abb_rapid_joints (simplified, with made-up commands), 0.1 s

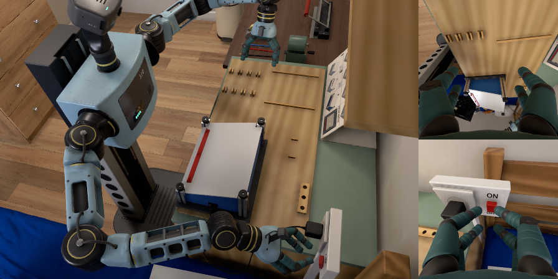R joints 71 67 -75 96 -130 33 -53, 671 -335 969, 86 12 -49, 14 -99 1, 19, tips 18 -18 131, 19 17 131, -19 17 131, -19 -17 131. L joints 85 73 -68 97 -69 101 21, 444 325 1013, -5 -36 -93, 99 -13 0, 99, tips 19 58 131, 19 -58 131, -19 -58 131, -19 58 131. Torso joints 637. Base. Camera 588 -627 1793, -23 56 -79, 96 27 -9
T_ROB_R: MoveAbsJ [71.4,67.3,-75.0,95.8,-129.6,33.4,-52.9], v10, fine, tool0;
T_ROB_R: g_MoveTo 18.8;
T_ROB_R: Set_thumb [18.4,-17.6,131.0];
T_ROB_R: Set_index [18.6,17.4,131.0];
T_ROB_R: Set_middle [-18.6,17.1,130.7];
T_ROB_R: Set_ring [-18.6,-17.4,130.9];
T_ROB_L: MoveAbsJ [85.2,73.4,-67.8,96.5,-68.6,100.8,20.6], v10, fine, tool0;
T_ROB_L: g_MoveTo 99.3;
T_ROB_L: Set_thumb [18.6,57.9,131.2];
T_ROB_L: Set_index [18.6,-57.6,130.9];
T_ROB_L: Set_middle [-18.6,-58.2,131.2];
T_ROB_L: Set_ring [-18.6,58.3,130.9];
Set_torso [636.8];
Set_base [0.0,0.0,0.0];

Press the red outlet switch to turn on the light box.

T_ROB_R: MoveAbsJ [70.4,67.9,-74.8,96.0,-131.0,31.5,-51.8], v40, fine, tool0;
T_ROB_R: g_MoveTo 19.8;
T_ROB_R: Set_thumb [18.4,-17.9,131.0];
T_ROB_R: Set_index [18.6,18.2,131.2];
T_ROB_R: Set_middle [-18.6,17.8,130.9];
T_ROB_R: Set_ring [-18.6,-18.2,131.1];
T_ROB_L: g_MoveTo 99.7;
T_ROB_L: Set_thumb [18.6,58.2,131.1];
T_ROB_L: Set_index [18.6,-57.9,130.9];
T_ROB_L: Set_middle [-18.6,-58.6,131.2];
T_ROB_L: Set_ring [-18.6,58.6,131.3];
